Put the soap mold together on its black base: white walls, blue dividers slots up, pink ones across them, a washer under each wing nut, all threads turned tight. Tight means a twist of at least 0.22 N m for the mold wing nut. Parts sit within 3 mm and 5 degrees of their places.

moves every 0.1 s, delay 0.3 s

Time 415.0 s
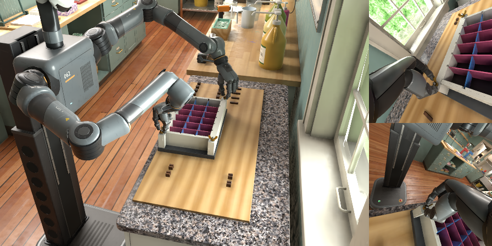C533 R487685533500600500442500581004t517532623i525561624m506544575r487540567e438648459 L554685601502600501443500582007t519469624i525437625m506456575r487460567e465608657

L499501500501534500500t495497499
L498500500500534500500i499506499
L498500500500529501500t495496498
L498501500501521501500t494495498i499507498
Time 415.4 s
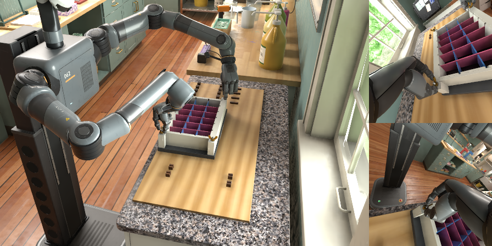C533 R487686533500600500442500581004t517532623i525561624m506544575r487540567e438648459 L554685600501600500490500599007t519470624i525437625m506456575r487460567e472615651

L498501501501514500500i499507498
L498500501500512500500i499508498
L499499501500498500500t493493498
Li499508497
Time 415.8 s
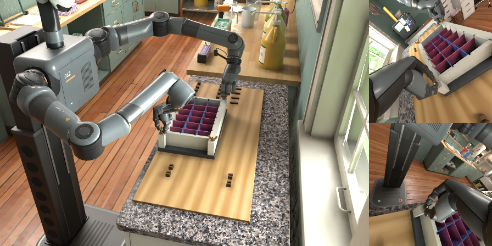C533 R487686533500600500442500581004t517532623i525561624m506544575r487540567e438648459 L554685600502600500526500597007t519470624i525437626m506456575r487460567e479621643

Lt493492498i499508497
hold
Lt494492498
R499500500500502500500 Li499509497
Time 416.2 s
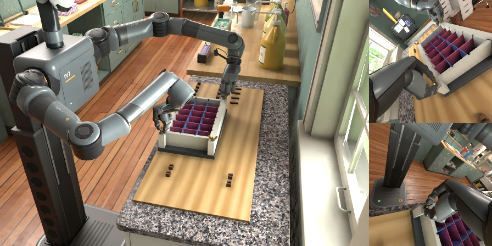C533 R487686533500600500442500581004t517532623i525561624m506544575r487540567e438648459 L554685600502600499525500597007t517470624i525438625m506456575r487460567e479621642

R500500500500514500500
R501500500500526500500 Lt494492498i499510497
R500499499500532500500 Lt494492498
R500499498500533500500 Li499511497
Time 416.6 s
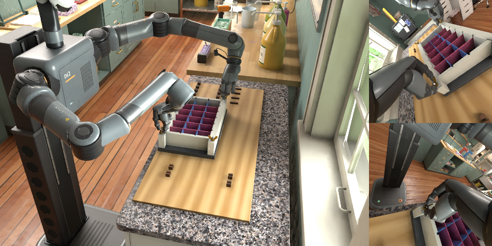C533 R487686533500600500445500583004t517532623i525561624m506544575r487540567e438648459 L554685600502600499525500597006t517469624i525437625m506456575r487460567e479621642

R500500499500533500500t500501500 Lt494491497
R501500500500533500500t501505499i499495499m500500499r500500499 Li499512497
R501500499499533500500t502509498i499491497m500500497r500500497 Li499512496
R500500499499533500500 Lt494490497
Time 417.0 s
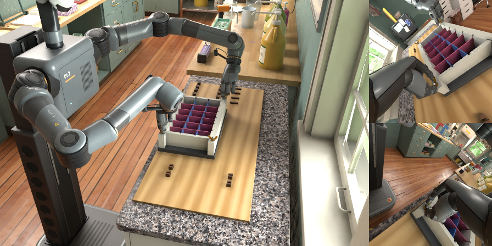C533 R487686533500600500489500599005t516532623i525562625m506544575r487540567e430649451 L554685600502600500525500597006t517469624i525437625m506456575r487460567e479621642

R500500498500533499500t502506499i500493498m500500497r500500497 Lt494490496
R500500498500534500500t502504499i499495499m500500497r500500497
R500500498500534500500m500500497r500500497 Li499513495
R500500498500534500500t503502500i500496499m500500497r500500497 Lt494489496
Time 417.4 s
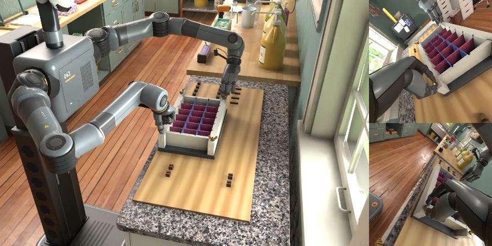C533 R487686532499600499536501593001t515535623i525560624m506544572r487540564e422648445 L554685600502600499525500597006t517469624i525438625m506456575r487460567e479621642

R500500498499534500500t503501500i500497499m500500497r500501498
R500500498499533500500t503501500m500500499
R500500499500526500500t504500500i500498499m500500501r500501501 Lt496493498i499509497
R500500499500517500500m500500503r500500502 Lt499493499i499508498m500500498r500500499
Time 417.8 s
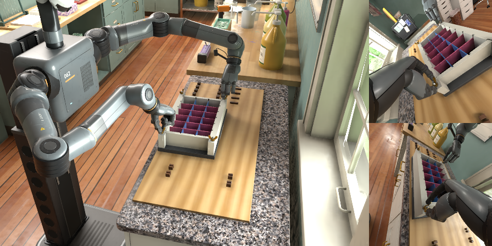C533 R487686532499600500576500566001t513534623i525560625m506544569r487540561e417649442 L554685600502600499525500597006t517469624i525438625m506456575r487460567e479621642

R500500498500513500500i500499500r500499503 Lt500491498i499510497m500500497r500500497
R500500498499512500500m500500503r500499503 Lm500500497
R500500499499512500500 Lt499493498i499509497m500500497r500500497
R499500499499512500500 Lt498495498i499507498m500500497r500500497
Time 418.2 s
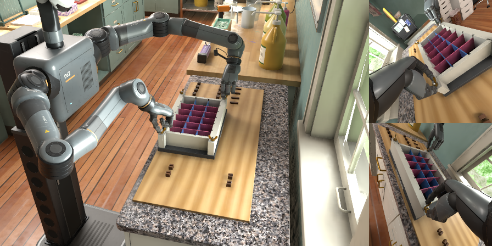C533 R487686532499600501593500538002t511533623i525560624m506544570r487541562e419653444 L554685600502600499525500597006t518469624i525437625m506456574r487460566e479621642

R499500499500512500500t506500501r500500501 Lm500500497r500500497
R500500500500497500500m500500501 L499499500500500500500i500506498m500500497r500500497
Lt498495499m500500497r500499498
hold
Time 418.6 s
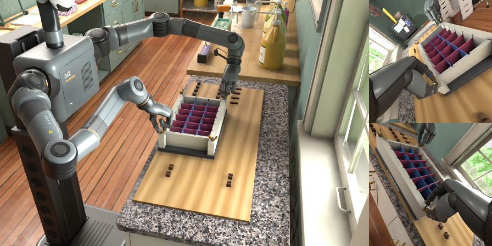C533 R487686532500600501597500522002t511533623i525560625m506544572r487540564e421655446 L554685600502600499525500597006t518469624i525437625m506456570r487460562e479621642

hold
hold
R499500500500481500500i500501500 L500499501500481500500t499497499i500504499
R499500500500462500500t505499500i500502500m500500501r500500501 L501499502500462499500t500499500i500501500
R499500501501457499500t504497500i500503500m500500502r500500502 L499498502499456499500t500501500i500498500e473480533
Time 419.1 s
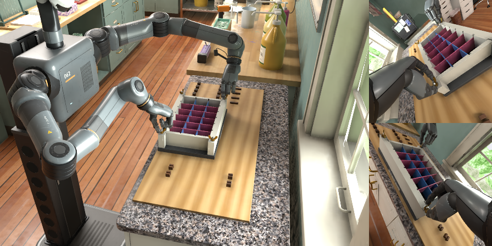C533 R487686532500600501596500527002t511533623i525559625m506544573r487540565e420655446 L554685600502600499524500597006t518469624i525437625m506456567r487459560e479621642

R499499502501460499500i500503500 L499499501498459499500t500503500i500496500
R500499500501466499500t501497500 L500500501499465500500i500498500m500500503r500501503
R501500500501472500500 L500500501499473500500t499502500m500500505r500501505
R501500500501483500500 L500499500499484499500m500500506r500501505
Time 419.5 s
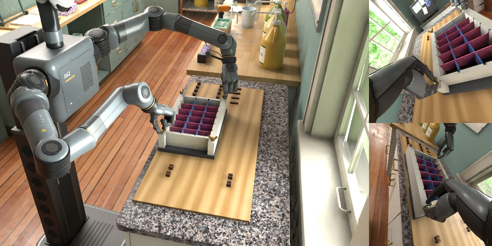C533 R487686532499600501576500566004t515532623i525561625m506544574r487540566e417650442 L554685601502600500481500598005t518468624i525439625m506456567r487459560e471616653

Lm500500505r500500504
hold
hold
R500500500
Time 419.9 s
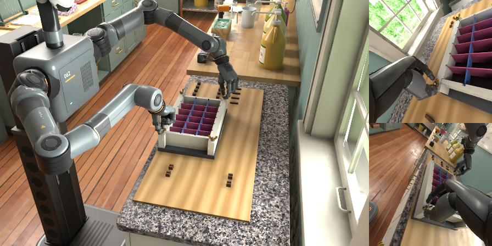C533 R487686533500600502544499590008t516529623i525563625m506544575r487540566e419647443 L554685601502600500444502583008t518471624i525436625m506456571r487460564e465611658

hold
R500492499t501494500i501506500 L499493500t500506500i501494500
R499477497499502500500t500489500i501512500 L499479501t499511500i501488500
R498468487499507500500t500484500i501516500 L495468508t500516500i502484500
R496471470500516500500t500482500i502517500 L487465518500499501500t500518500i502483500
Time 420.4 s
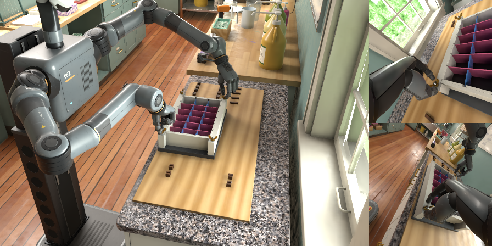C533 R487686533500600502543499590008t516529623i525563625m506544575r487540566e419647443 L554685601502600500443502582009t517471624i525436625m506456574r487460566e465611658

R494478456500523500500t500484500i501515500 L481466527500498501500t500516500i501486500
R493484450499527500500t500490500 L477470532500498501500t500510500i501491500
R493487448499528500500e453476483 L476474534500498502500
R494489448499528500500e454473488 L476476535500498502500
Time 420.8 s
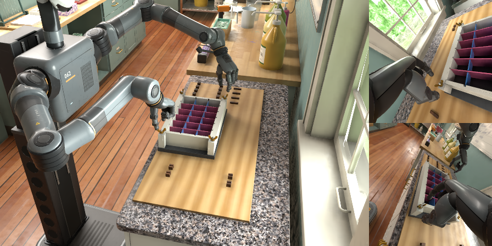C533 R486675526500600501554499584032t517513624i527580625m506544575r487540567e415642439 L552674605502600500443502582032t517487624i527420625m506456574r487460566e459609662

R495489448499528500500 L480479532
R495489447499528500500 L485484524501499501500
R494490447500528501500 L491491513
R494490447500527501500 L497496505
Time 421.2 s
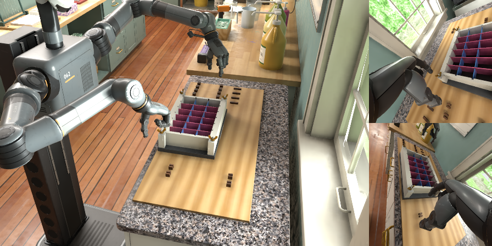C533 R484669504501600500583499556046t516503623i527589625m506544575r487540567e396632432 L542662619501600499440501580047t517497624i527411625m506456574r487460566e446608670

R495489447499528500500 L500500501
R495489448499528500500
R495490455499524501500
R496492465499518501500
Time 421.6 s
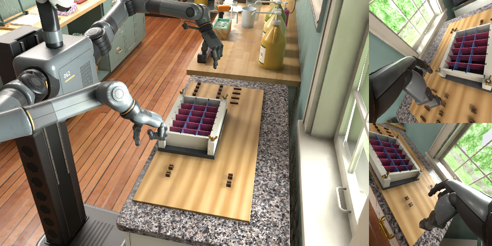C533 R481664482500600501598500518047t516503623i527589625m506544575r487540567e379621432 L537658626500600500439500580047t517497624i527411625m506456574r487460566e440607672

R497496479499511500500
R499499490
R500500499500501500500
hold
